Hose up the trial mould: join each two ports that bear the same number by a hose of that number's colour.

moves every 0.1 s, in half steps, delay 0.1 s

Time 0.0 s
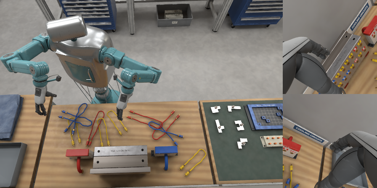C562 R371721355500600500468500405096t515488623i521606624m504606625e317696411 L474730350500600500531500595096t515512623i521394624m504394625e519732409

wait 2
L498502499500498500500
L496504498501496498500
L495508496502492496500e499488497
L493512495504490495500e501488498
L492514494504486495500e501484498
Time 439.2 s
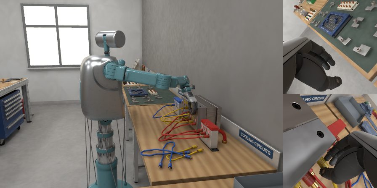C513 R584617604500600503533503406025t515527624i521567625m504568625e530558571 L457598778500600500494500400028t515475624i521432625m504431625e383546763

Ri500500501
R495502497502504497500
R488508493504514489500t500501500
R480512491506522482500t500501500
R476512490505526480500
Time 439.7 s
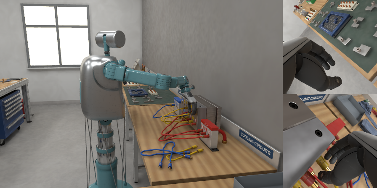C513 R582618604506600505527503404029t515525624i521568626m504569625e529560568 L457598778500600500494500400028t515475624i521432625m504431625e383546763

R480510491504522481500m500499500
R489506496502512489500
hold
hold
Rt500504500i500494500m500496500
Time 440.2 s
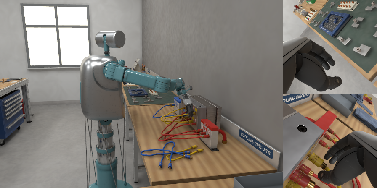C513 R579619602517598506515503401028t515525624i521568626m504568625e528562565 L457598778500600500494500400028t515475624i521432625m504431625e383546763

Rt500505500
Rt500505500i500493500m500495500
Rt500504500i500493499m500495500
Rt500499500i500493500m500495500
Ri500494500m500495500
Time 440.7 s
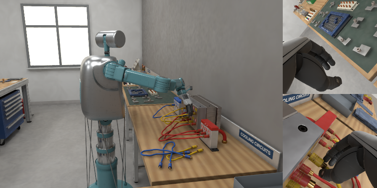C513 R579619602516598506515503401015t515530625i521558625m505561625e528562565 L457598778500600500494500400028t515475624i521432625m504431625e383546763

Ri500495500m500495500
Ri500494500m500495500
Rm500495500
Ri500499499m500495500
Rt500505499i499495498m500499499
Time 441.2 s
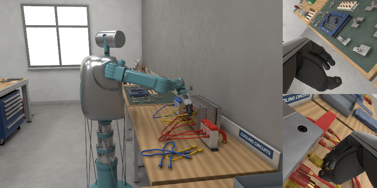C513 R579619602516598506515503401011t515528625i522553626m505554625e528562565 L457598778500600500494500400028t515475624i521432625m504431625e383546763

Rt501518495i498486495m500497498
Rt502524492i498484493m500496497
Rt502525492i498483492m500495497
Rt503527490i497481491m500494497
Rt503532487i493480490m500495498
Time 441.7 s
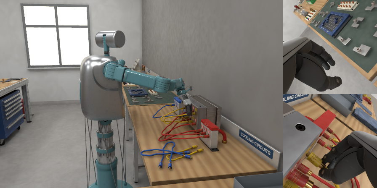C513 R578620602516599506515503401004t515531624i524550626m504549622e528562565 L457598778500600500494500400028t515475624i521432625m504431625e383546763

Rt504536484i494475487m500493497
Rt505539481i495471484m501492496
R503498499501500498500t506542478i495468482m501490495
Rt506544476i495467480m501489495
hold
